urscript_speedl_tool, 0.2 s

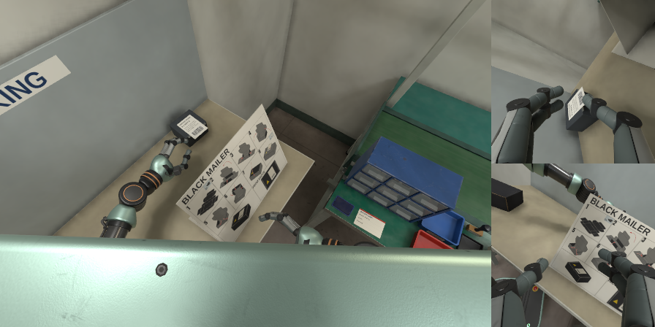R 51 574 88, -84 46 28, 9 -39 92, 75, tips 0 -46 145, 12 45 146, -12 46 147. L -211 617 389, 43 27 86, 27 87 -40, 28, tips 0 23 145, 12 -22 146, -12 -22 146. Base. Head 2 62. Camera 1593, 0 88 47, 100 0 0

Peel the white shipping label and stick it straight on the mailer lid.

speedl(in_tool([-0.002, 0.001, -0.001, 0.00, 0.00, 0.00]), a=5) # right
rq_move(104) # right
set_thumb([0.000, 0.000, 0.000]) # right
set_index([0.000, 0.000, 0.000]) # right
set_middle([0.000, 0.000, 0.000]) # right
speedl(in_tool([-0.106, 0.074, 0.161, 0.03, -0.27, 0.69]), a=5) # left
rq_move(199) # left
set_thumb([0.000, 0.000, 0.000]) # left
set_index([0.000, 0.000, 0.000]) # left
set_middle([0.000, 0.000, 0.000]) # left
set_base([0.000, 0.000, 0.00])
set_head([0.00, 0.00])
